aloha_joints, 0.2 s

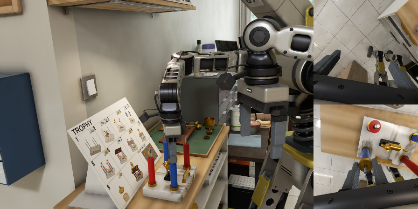R joints 93 6 -102 78 96 -79 78, 459 30 143, 0 0 -100, -12 -99 0, 29. L joints 139 77 -119 117 -72 102 -140, 342 344 305, 0 0 -100, 0 -100 0, 110. Torso joints 436. Base. Camera 629 843 535, -15 -96 -25, -98 17 -6
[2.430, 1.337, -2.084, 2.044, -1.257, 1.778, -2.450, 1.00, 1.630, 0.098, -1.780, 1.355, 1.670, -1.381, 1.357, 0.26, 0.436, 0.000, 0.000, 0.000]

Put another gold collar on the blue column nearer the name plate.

[2.430, 1.337, -2.084, 2.044, -1.257, 1.778, -2.450, 1.00, 1.630, 0.098, -1.780, 1.355, 1.671, -1.382, 1.357, 0.38, 0.436, 0.000, 0.000, 0.000]
